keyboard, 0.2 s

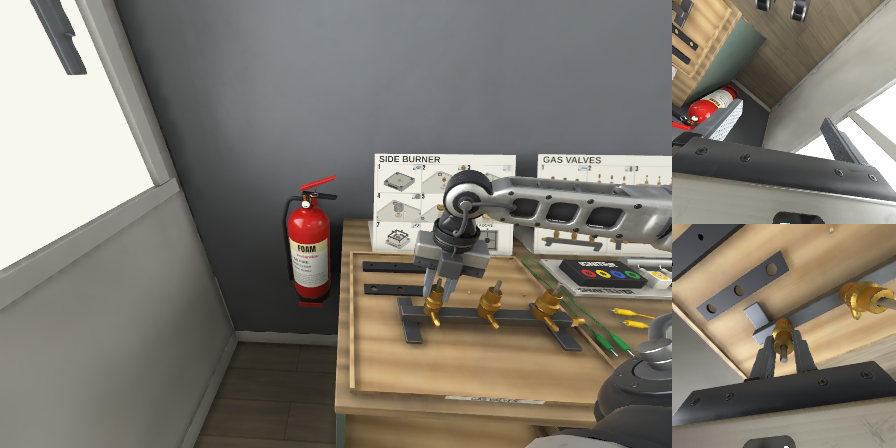R 197 358 328, 0 100 0, 95 0 -32, 24. L -287 -14 226, 0 100 0, -88 0 -48, 110. Base. Head -29 32. Camera 463, 0 52 85, 100 0 0

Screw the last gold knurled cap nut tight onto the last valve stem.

R> d1 e23 x8
